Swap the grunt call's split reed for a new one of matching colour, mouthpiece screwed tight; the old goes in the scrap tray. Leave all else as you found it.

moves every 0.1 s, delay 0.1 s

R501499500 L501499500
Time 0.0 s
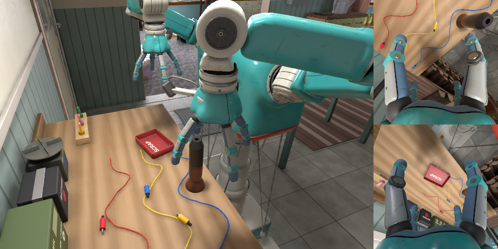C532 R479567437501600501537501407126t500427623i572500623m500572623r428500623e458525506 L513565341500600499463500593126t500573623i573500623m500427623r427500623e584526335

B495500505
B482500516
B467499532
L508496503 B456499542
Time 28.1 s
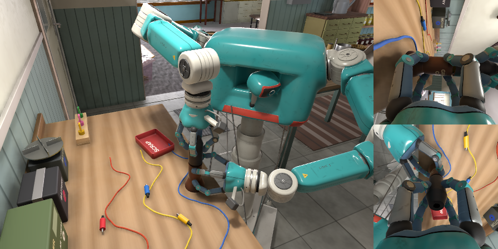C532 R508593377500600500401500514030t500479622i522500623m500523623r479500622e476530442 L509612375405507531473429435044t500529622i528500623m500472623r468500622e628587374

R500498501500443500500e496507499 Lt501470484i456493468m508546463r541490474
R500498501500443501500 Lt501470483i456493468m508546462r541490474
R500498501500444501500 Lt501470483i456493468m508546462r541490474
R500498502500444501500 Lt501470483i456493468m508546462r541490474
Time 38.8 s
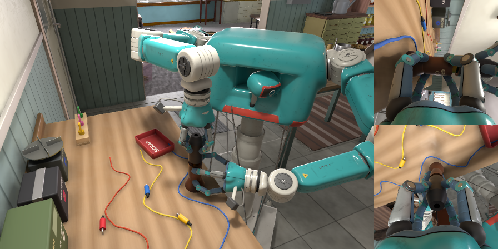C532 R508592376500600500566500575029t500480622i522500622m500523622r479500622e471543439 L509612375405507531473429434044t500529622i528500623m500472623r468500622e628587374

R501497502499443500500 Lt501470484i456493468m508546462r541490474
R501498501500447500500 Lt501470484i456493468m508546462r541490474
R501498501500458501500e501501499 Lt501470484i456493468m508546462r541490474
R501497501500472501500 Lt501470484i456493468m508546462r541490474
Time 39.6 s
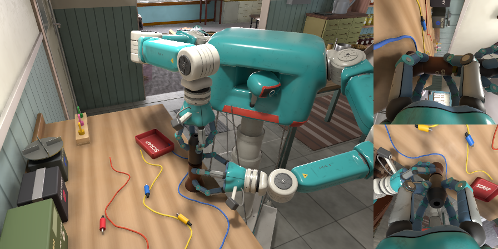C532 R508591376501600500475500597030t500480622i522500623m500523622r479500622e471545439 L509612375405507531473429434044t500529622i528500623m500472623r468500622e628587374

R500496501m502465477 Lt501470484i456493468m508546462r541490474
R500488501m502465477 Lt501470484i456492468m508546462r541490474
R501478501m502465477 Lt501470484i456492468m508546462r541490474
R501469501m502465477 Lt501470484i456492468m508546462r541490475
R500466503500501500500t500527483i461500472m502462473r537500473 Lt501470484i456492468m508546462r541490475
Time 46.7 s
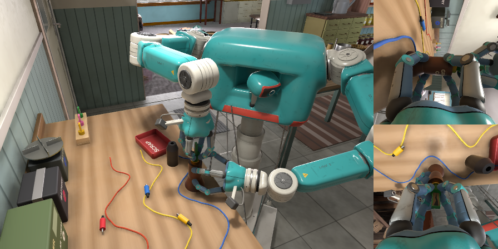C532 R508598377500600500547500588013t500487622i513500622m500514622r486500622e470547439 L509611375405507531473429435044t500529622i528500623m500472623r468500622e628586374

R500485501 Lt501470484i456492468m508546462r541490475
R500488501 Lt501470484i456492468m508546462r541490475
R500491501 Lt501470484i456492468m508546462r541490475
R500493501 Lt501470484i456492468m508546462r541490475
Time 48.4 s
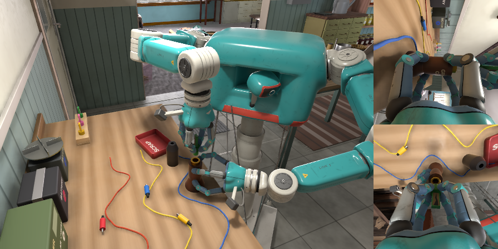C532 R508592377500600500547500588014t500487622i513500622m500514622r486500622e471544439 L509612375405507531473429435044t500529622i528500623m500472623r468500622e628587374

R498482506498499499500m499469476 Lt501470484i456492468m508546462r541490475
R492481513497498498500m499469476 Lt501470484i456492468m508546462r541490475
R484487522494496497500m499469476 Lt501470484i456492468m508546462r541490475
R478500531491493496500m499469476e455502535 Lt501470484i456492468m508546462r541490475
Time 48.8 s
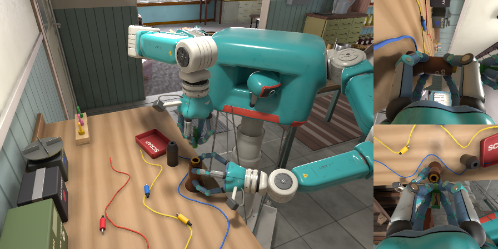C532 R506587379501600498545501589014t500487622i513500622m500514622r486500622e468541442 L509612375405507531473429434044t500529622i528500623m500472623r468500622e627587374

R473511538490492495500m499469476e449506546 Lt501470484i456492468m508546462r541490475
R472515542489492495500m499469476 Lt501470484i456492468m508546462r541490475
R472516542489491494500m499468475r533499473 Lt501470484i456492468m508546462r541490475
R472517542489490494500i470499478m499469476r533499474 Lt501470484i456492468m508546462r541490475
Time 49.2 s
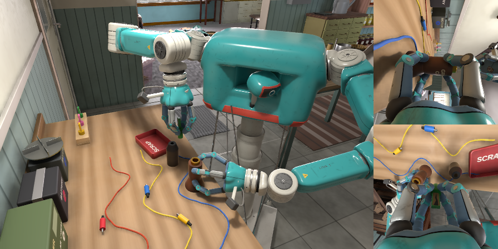C532 R496590393509598483536512592014t500487622i513500622m500514622r486500622e447544460 L509612375405507531473429434044t500529622i528500623m500472623r468500622e628587374

R471517541489491495500t500525482i467499473m499465471r536500469 Lt501470484i456492468m508546462r541490475
R472517541489491495500t500522485i470499478m498469476r533499474 Lt501470484i456492468m508546462r541490475
R474519538490492495500m498469476 Lt501470484i456492468m508546462r541490475
R478523532491493496500i470499478m498469476 Lt501470484i456492468m508546462r541490475
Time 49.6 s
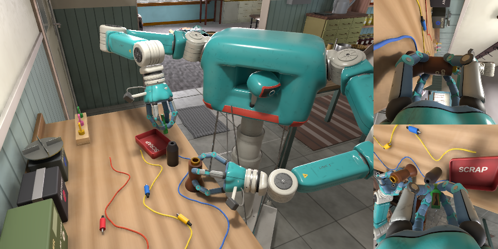C532 R484597410520593469525525593014t500487622i513500622m500514622r486500622e433550488 L509612375405507531473429434044t500529622i528500623m500472623r468500622e628587374

R484527523494495497500m498469476 Lt501470484i456492468m508546462r541490475
R491530512497497498500m498469476 Lt501470484i456492468m508546462r541490475
R497530505m498469476r533499474 Lt501470484i456492468m508546462r541490475
R500526501i470499478m498469476r533499474e499507498 Lt501470484i456492468m508546462r541490475
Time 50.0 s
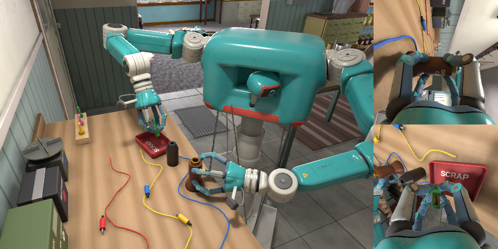C532 R477609420528588462520533592014t500487622i513500622m500514622r486500622e430553505 L509612375405507531473429435044t500529622i528500623m500472623r468500622e628587374

R500520500i470499478m498469476r533499474 Lt501470484i456492468m508546462r541490475
R500512500i470499478m498469476r533499474 Lt501470484i456492468m508546462r541490475
R500507501i470499478m498469476r533499474 Lt501470484i456492468m508546462r541490475
Ri470499478m498469476r533499474 Lt501470484i456492468m508546462r541490475
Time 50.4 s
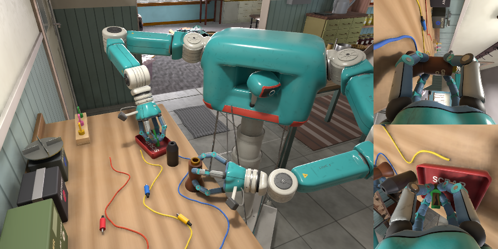C532 R476618420528588462520533592014t500487622i513500622m500514622r486500622e430556505 L509612375405507531473429435044t500529622i528500623m500472623r468500622e628587374

Ri470499478m498469476r533499474 Lt501470484i456492468m508546462r541490475
Ri470499478m498469476r533499474 Lt501470484i456492468m508546462r541490475
Ri470499478m498469476r533499474 Lt501470484i456492468m508546462r541490475
Ri470499478m498469476r533499474 Lt501470484i456492468m508546462r541490475
Rt500519488i474499482m498472481r529499479 Lt501470484i456492468m508546462r541490475
Rt500509496i488500494m499487494r514500493 Lt501470484i456492468m508546462r541490475
R500498501t500499500i501500500m500501500r499500500 Lt501470484i456492468m508546462r541490475
Rt500498500i502500500m500502500r498500500 Lt501470484i456492468m508546462r541490475
R500497501t500497500i502500500m500503500r498500500 Lt501470484i456492468m508546462r541490475
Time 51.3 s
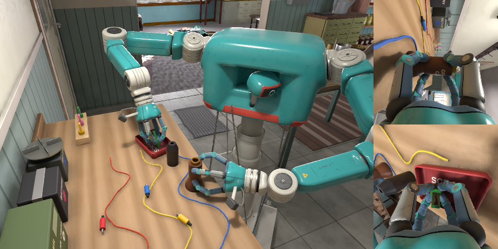C532 R476619420528588462520533592016t500485623i514500622m500515623r485500623e430557505 L509612375405507531473429434044t500529622i528500623m500472623r468500622e628587374

Rt500497499i503500499m500503499r497500499 Lt501470484i456492468m508546462r541490475
R500497502t500489500i512500500m500510500r489500500 Lt501470484i456492468m508546462r541490475
R498492504t500487501i514500501m500513501r487500501 Lt501470484i456492468m508546462r541490475
R496485507r489500501 Lt501470484i456492468m508546462r541490475
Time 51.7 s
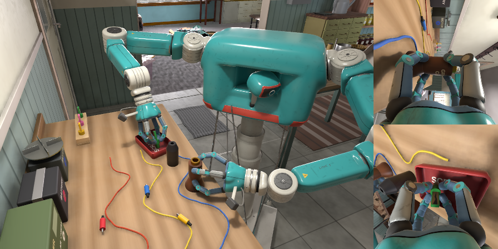C532 R476618421528588462520533592025t500480622i519500622m500519622r481500622e430556505 L509612375405507531473429434044t500529622i528500623m500472623r468500622e628587374

R494478510 Lt501470484i456492468m508546462r541490475
R492474512t500501500i500500501m500501500r499500500 Lt501470484i456492468m508546462r541490475
R487473514501504500500i498500500m500499500r501500500 Lt501470484i456492468m508546462r541490475
R482474517502508499500i498500500r502500500 Lt501470484i456492468m508546462r541490475
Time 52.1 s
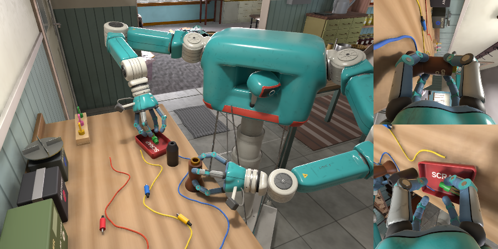C532 R473610424528588462520533592045t500470623i530500623m500529623r471500623e431551511 L509612375405507531473429434044t500529622i528500623m500472623r468500622e628587374

R474479519504516498500 Lt501470484i456492468m508546462r541490475
R466486521507523498500 Lt501470484i456492468m508546462r541490475
R461492521508527497500 Lt501470484i456492468m508546462r541490475
R460496519508529497500 Lt501470484i456492468m508546462r541490475
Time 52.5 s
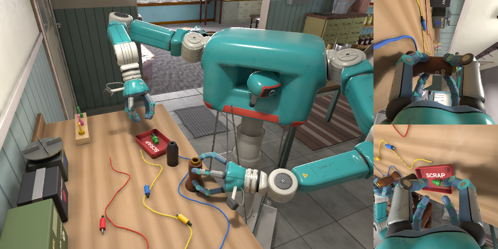C532 R462602432521590462540527587042t500472623i528500623m500528623r472500623e434544522 L509612375405507531473429435044t500529622i528500623m500472623r468500622e628587374

R460498519509529497500 Lt501470484i456492468m508546462r541490475
R460497519509529497500 Lt501470484i456492468m508546462r541490475
R460497519509529497500 Lt501470484i456492468m508546462r541490475
R461498519509529498500 Lt501470484i456492468m508546462r541490475
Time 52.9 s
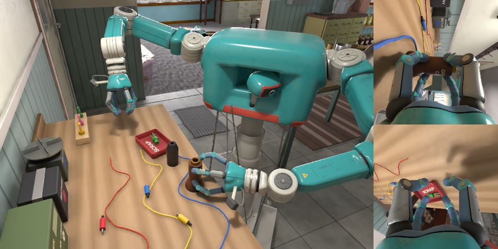C532 R445601440510594468575514565042t500472623i528500623m500528623r472500623e436541529 L509612375405507531473429434044t500529622i528500623m500472623r468500622e628587374

R461498519509529498500 Lt501470484i456492468m508546462r541490475
R460497519508529497500 Lt501470484i456492468m508546462r541490475
R460497518508529497500 Lt501470484i456492468m508546462r541490475
R460498518509529497500 Lt501470484i456492468m508546462r541490475
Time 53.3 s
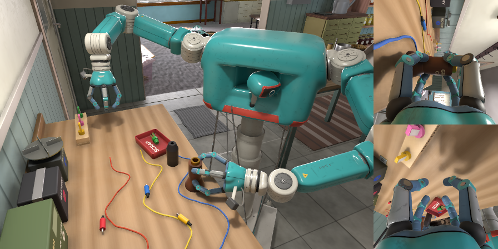C532 R427601448502597478596505528042t500472623i528500623m500528623r472500623e437540531 L509612375405507531473429435044t500529622i528500623m500472623r468500622e628587374

R460498518509529498500 Lt501470484i456492468m508546462r541490475
R460498519509529498500 Lt501470484i456492468m508546462r541490475
R464498518508527498500 Lt501470484i456492468m508546462r541490475
R468499515507524498500 Lt501470484i456492468m508546462r541490475
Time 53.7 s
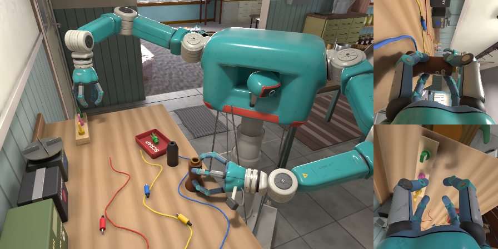C532 R410600456499600491599500486042t500472623i528500623m500528623r472500623e436542529 L509612375405507531473429434044t500529622i528500623m500472623r468500622e628587374

R477503511505517498500 Lt501470484i456492468m508546462r541490475
R487508506503509499500 Lt501470484i456492468m508546462r541490475
R495507503501504500500 Lt501470484i456492468m508546462r541490475
Lt501470484i456492468m508546462r541490475
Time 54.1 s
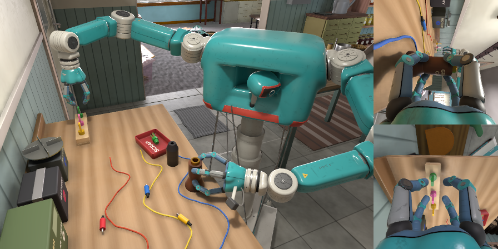C532 R399602461501600499592499460042t500472623i528500623m500528623r472500623e434545525 L509612375405507531473429434044t500529622i528500623m500472623r468500622e628587374

Lt501470484i456492468m508546462r541490475
Lt501470484i456492468m508546462r541490475
Lt501470484i456492468m508546462r541490475
Lt501470484i456492468m508546462r541490475
Lt501470484i456492468m508546462r541490475
R500498500 Lt501470484i456492468m508546462r541490475
Lt501470484i456492468m508546462r541490475
Lt501470484i456492468m508546462r541490475
Lt501470484i456492468m508546462r541490475
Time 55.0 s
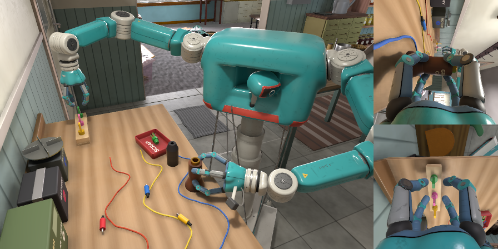C532 R399603461500600499591500459042t500472623i528500623m500528623r472500623e434545525 L509612375405507531473429434044t500529622i528500623m500472623r468500622e628587374

Lt501470484i456492468m508546462r541490475
R500501500t500502499i497500499m500497499r503500499 Lt501470484i456492468m508546462r541490475
R499507499501500500500t500512495i482500493m500483493r517500493 Lt501470484i456492468m508546462r541490475
R497514499t500502500i496500499m500496499r504500499e498502494 Lt501470484i456492468m508546462r541490475
R498520499t500513495i481500492m500482492r519500492 Lt501470484i456492468m508546462r541490475
R499521499t500496502i507500503m500506503r493500503 Lt501470484i456492468m508546462r541490475
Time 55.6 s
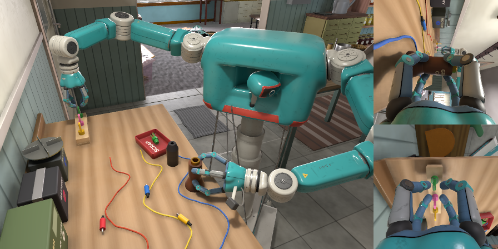C532 R398606460500600500591500459026t500479620i518500620m500519620r482500620e434546524 L509612375405507531473429435044t500529622i528500623m500472623r468500622e628587374

R500519501t500496502 Lt501470484i456492468m508546462r541490475
R499514501 Lt501470484i456492468m508546462r541490475
R500510501 Lt501470484i456492468m508546462r541490475
R500506501m500502501r498500501 Lt501470484i456492468m508546462r541490475
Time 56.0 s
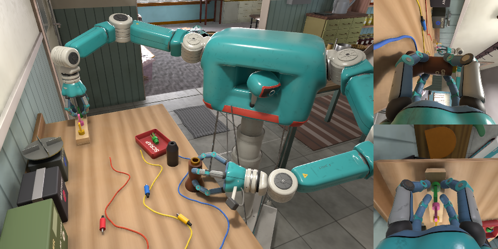C532 R398615460500600500591500459033t500476623i523500622m500522622r477500622e433547522 L509612375405507531473429434044t500529622i528500623m500472623r468500622e628587374

Lt501470484i456492468m508546462r541490475
R501500500 Lt501470484i456492468m508546462r541490475
Rt500502500i498500500m500498500r502500500 Lt501470484i456492468m508546462r541490475
Rt500510500i490500500m500489500r511500500 Lt501470484i456492468m508546462r541490475
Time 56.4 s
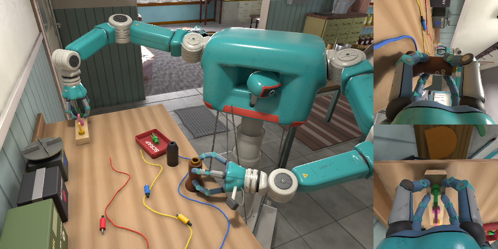C532 R398617460500600500591500459036t500476623i525500623m500525623r475500623e433548522 L509612375405507531473429435044t500529622i528500623m500472623r468500622e628587374

Rt500512500i489500500m500488500r512500500 Lt501470484i456492468m508546462r541490475
Rt500511500i488500500m500489500r512500500 Lt501470484i456492468m508546462r541490475
Rt500507497i489500495m500489495r511500495 Lt501470484i456492468m508546462r541490475
Rt500518488i474500482m500473481r526500482 Lt501470484i456492468m508546462r541490475
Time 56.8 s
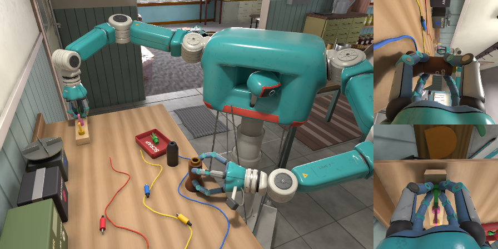C532 R398617460500600500591500459017t500485624i516500624m500516624r485500624e433548522 L509612375405507531473429435044t500529622i528500623m500472623r468500622e628587374

Rt500528476i462500464m500461463r538500464 Lt501470484i456492468m508546462r541490475
Rt500530474i460500460m500460459r539500460 Lt501470484i456492468m508546462r541490475
Ri460500460m500460459r539500461 Lt501470484i456492468m508546462r541490475
Rr538500462 Lt501470484i456492468m508546462r541490475
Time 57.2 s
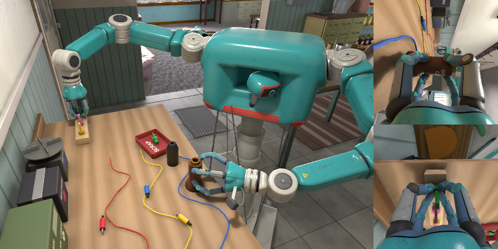C532 R398617460500600500591500459013t500488621i514500622m500514622r488500621e433548522 L509612375405507531473429434044t500529622i528500623m500472623r468500622e628587374

Lt501470484i456492468m508546462r541490475
R500498501t500528477i460500460 Lt501470484i456492468m508546462r541490475
R500492501 Lt501470484i456492468m508546462r541490475
R500485501 Lt501470484i456492468m508546462r541490475
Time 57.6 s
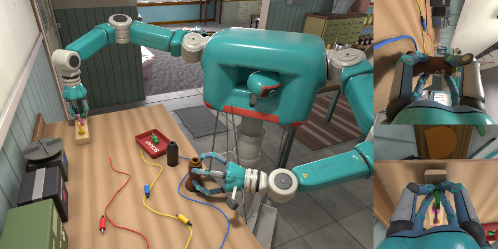C532 R398616460500600500591500459013t500488621i514500622m500514622r488500621e433548522 L509612375405507531473429435044t500529622i528500623m500472623r468500622e628587374

R502478500m500459458r538500463 Lt501470484i456492468m508546462r541490475
R503474499500499500500 Lt501470484i456492468m508546462r541490475
R510472494500496500500 Lt501470484i456492468m508546462r541490475
R518473487500493500500 Lt501470484i456492468m508546462r541490475
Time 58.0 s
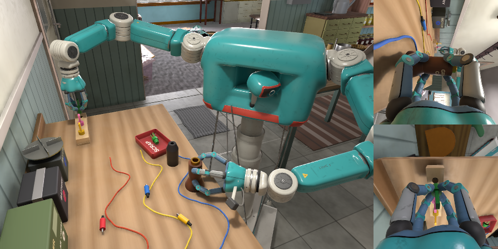C532 R399607459500600500592500461013t500488621i514500622m500514622r488500621e433546523 L509612375405507531473429435044t500529622i528500623m500472623r468500622e628587374

R528479479500489500500 Lt501470484i456492468m508546462r541490475
R536487473500486500500 Lt501470484i456492468m508546462r541490475
R541492469500484500500 Lt501470484i456492468m508546462r541490475
R543494468500483500500 Lt501470484i456492468m508546462r541490475
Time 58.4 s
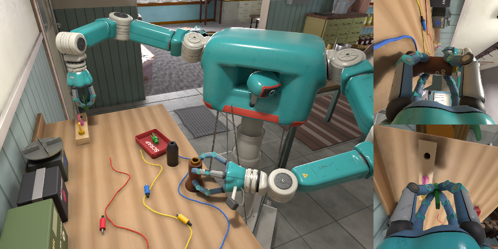C532 R412600450500600500597500477013t500488621i514500622m500514622r488500621e433545520 L509612375405507531473429435044t500529622i528500623m500472623r468500622e628587374

R543494468500483500500e497501477 Lt501470484i456492468m508546462r541490475
R543494469500484500500 Lt501470484i456492468m508546462r541490475
R543493468500484500500 Lt501470484i456492468m508546462r541490475
R542494468500484500500 Lt501470484i456492468m508546462r541490475
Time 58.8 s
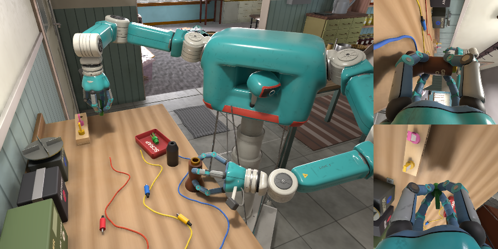C532 R430598436500600500600500502013t500488621i514500622m500514622r488500621e432546510 L509612375405507531473429434044t500529622i528500623m500472623r468500622e628587374

R542494469500483500500 Lt501470484i456492468m508546462r541490475
R543494469500483499500 Lt501470484i456492468m508546462r541490475
R543494469500484499500i460501459m501459457r538501464 Lt501470484i456492468m508546462r541490475
R542494468500484500500e509501458 Lt501470484i456492468m508546462r541490475
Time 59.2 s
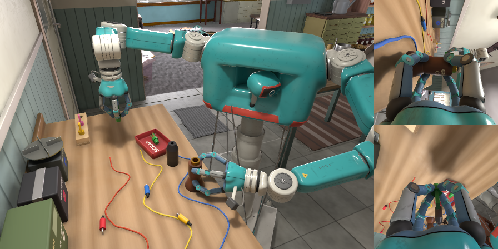C532 R448596422500600500596500527013t500488621i514500622m500514622r488500621e432549495 L509612375405507531473429434044t500529622i528500623m500472623r468500622e628587374

R542493468500483500500e512499458 Lt501470484i456492468m508546462r541490475
R542493469499483500500e515500457 Lt501470484i456492468m508546462r541490475
R542494469499484500500e517501459 Lt501470484i456492468m508546462r541490475
R542494469500484500500e521499458 Lt501470484i456492468m508546462r541490475
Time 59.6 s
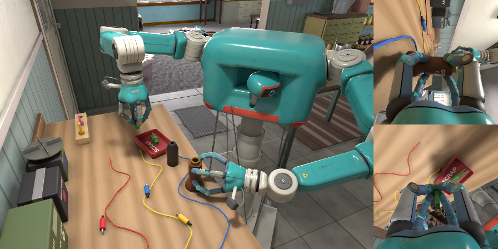C532 R466593408500600500587500549013t500488621i514500622m500514622r488500621e437549477 L509612375405507531473429434044t500529622i528500623m500472623r468500622e628587374

R543494469500484500500 Lt501470484i456492468m508546462r541490475
R543493469499484500500 Lt501470484i456492468m508546462r541490475
R542493469499483500500 Lt501470484i456492468m508546462r541490475
R542493469500483500500 Lt501470484i456492468m508546462r541490475
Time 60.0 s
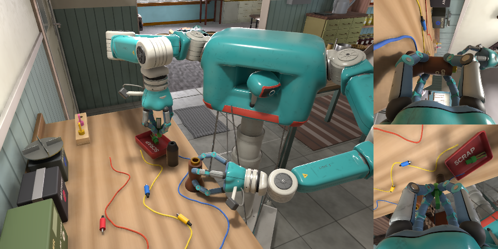C532 R485591395500600500573500569013t500488621i514500622m500514622r488500621e447549459 L509612375405507531473429434044t500529622i528500623m500472623r468500622e628587374

R543494469500484500500 Lt501470484i456492468m508546462r541490475
R542494469500484500500 Lt501470484i456492468m508546462r541490475
R535499474499486500500 Lt501470484i456492468m508546462r541490475
R527506480499489500500 Lt501470484i456492468m508546462r541490475
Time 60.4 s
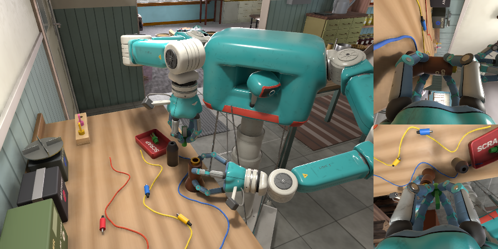C532 R503589381500600501554499584013t500488621i514500622m500514622r488500621e463548443 L509612375405507531473429434044t500529622i528500623m500472623r468500622e628587374

R516512489499494500500i460501458m501459456r537501464 Lt501470484i456492468m508546462r541490475
R508513495t501528478i460501458m501459456r537501465e505504497 Lt501470484i456492468m508546462r541490475
R502510499500499500500 Lt501470484i456492468m508546462r541490475
Lt501470484i456492468m508546462r541490475
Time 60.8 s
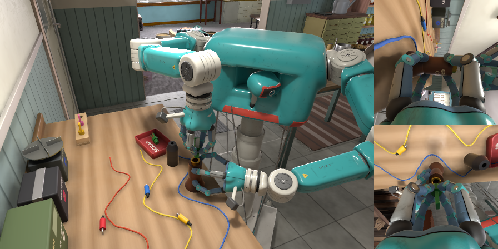C532 R509595377500600500547500588013t500488621i514500622m500514622r488500621e471550438 L509612375405507531473429434044t500529622i528500623m500472623r468500622e628587374

Lt501470484i456492468m508546462r541490475
Lt501470484i456492468m508546462r541490475
Ri460501458m501459456r537501465 Lt501470484i456492468m508546462r541490475
Ri460501458m501459456r537501465 Lt501470484i456492468m508546462r541490475
R500499501t501528478i460501458m501459456r537501465 Lt501470484i456492468m508546462r541490475
R499501500t501528478i460501458m501459456r537501465 Lt501470484i456492468m508546462r541490475
R498503500t501528478i460501458m501459456r537501465 Lt501470484i456492468m508546462r541490475
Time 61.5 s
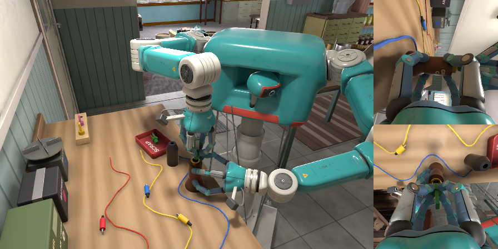C532 R508595377500600500546500589013t500488621i514500622m500514622r488500621e471550438 L509612375405507531473429434044t500529622i528500623m500472623r468500622e628587374

R498504500t501528478i460501458m501459456r537501465 Lt501470484i456492468m508546462r541490475
R499504501t501528478i460501458m501459456r537501465 Lt501470484i456492468m508546462r541490475
R500504501t501528478i460501458m501459456r537501466 Lt501470484i456492468m508546462r541490475
R500505501t501528478i460501458m501459456r537501466 Lt501470484i456492468m508546462r541490475
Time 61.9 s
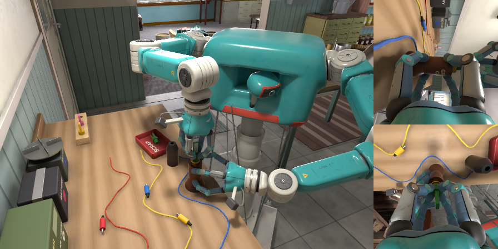C532 R508597376500600500546500589013t500488621i514500622m500514622r487500621e470551438 L509612375405507531473429434044t500529622i528500623m500472623r468500622e628587374

R500506501t501528478i460501458m501459456r537501466 Lt501470484i456492468m508546462r541490475
R500506500t501528478i460501458m501459456r537501466 Lt501470484i456492468m508546462r541490475
R500507500t501528478i460501458m501459456r537501466 Lt501470484i456492468m508546462r541490475
R500507500t501528478i460501458m502459456r537501466 Lt501470484i456492468m508546462r541490475
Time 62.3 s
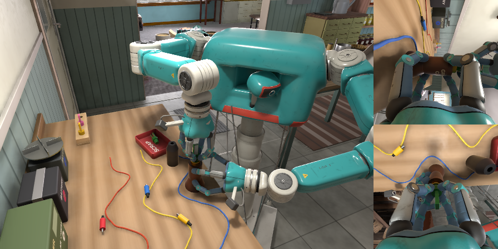C532 R508599376500600500546500589013t500488621i514500622m500514622r487500621e470553438 L509612375405507531473430434044t500529622i528500623m500472623r468500622e628587374

R500507501t501528478i460501458m502459456r537501466 Lt501470484i456492468m508546462r541490475
R500507501t501528478i460501458m502459456r537501466 Lt501470484i456492468m508546462r541490475
R500508501t501528478i460501458m502459456r537501466 Lt501470484i456492468m508546462r541490475
R500510501t501528478i460501459m502459457r537501466 Lt501470484i456492468m508546462r541490475
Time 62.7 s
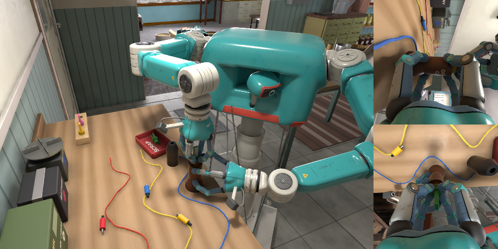C532 R508601376500600500546500589013t500488621i514500621m500514622r487500621e470554438 L509612375405507531473429434044t500529622i528500623m500472623r468500622e628587374

R500512500t501528478i460501459m502459457r537501466 Lt501470484i456492468m508546462r541490475
R499514500t500529476i460500461m500460460r539500461 Lt501470484i456492468m508546462r541490475
R499517501 Lt501470484i456492468m508546462r541490475
R499519500 Lt501470484i456492468m508546462r541490475
R499521500 Lt501470484i456492468m508546462r541490475
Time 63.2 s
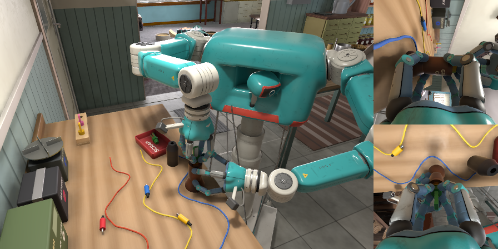C532 R508601376500600499546501589013t500488621i514500621m500514621r487500621e470554438 L509612375405507531474429434044t500529622i528500623m500472623r469500622e627587374

R500499500500500500500 L500500499500500500500t501470484i456492468m508546462r541490475
Lt501470484i456492468m508546462r541490475
Lt501470484i456492468m508546462r541490475
Lt501470484i456492468m508546462r541490475
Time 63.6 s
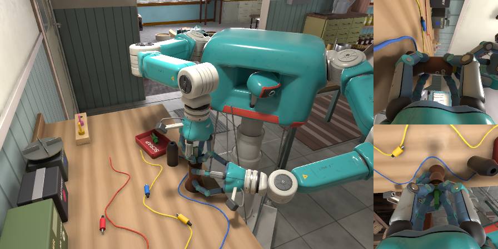C532 R508601376500600500546500589013t500488621i514500621m500514621r488500621e470554438 L509612375405506531474430434044t500529622i528500623m500472623r468500622e627587374

R500500501 Lt501470484i456492468m508546462r541490475
L500500500t501470484i456492468m508546462r541490475
Lt501470484i456492468m508546462r541490475
R500499501 Lt501470484i456492468m508546462r541490475
R500498501 Lt501470484i456492468m508546462r541490475
Lt501470484i456492468m508546462r541490475
R500497501 Lt501470484i456492468m508546462r541490475
Lt501470484i456492468m508546462r541490475
Lt501470484i456492468m508546462r541490475
Lt501470484i456492468m508546462r541490475
Lt501470484i456492468m508546462r541490475
